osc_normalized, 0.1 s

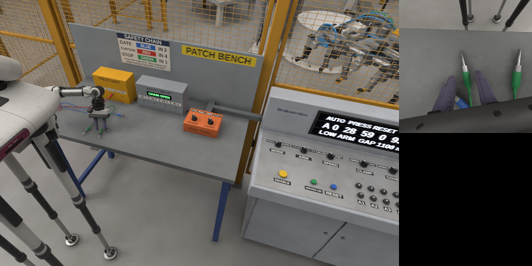R 511 -84 930, -41 -12 -90, -28 96 0, 34. Base. Camera -384 -934 1994, 69 18 -70, 29 -96 4

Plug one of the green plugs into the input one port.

[0.001, -0.002, -0.020, 0.000, 0.000, 0.000, 0.39, 0.000, 0.000, 0.000]
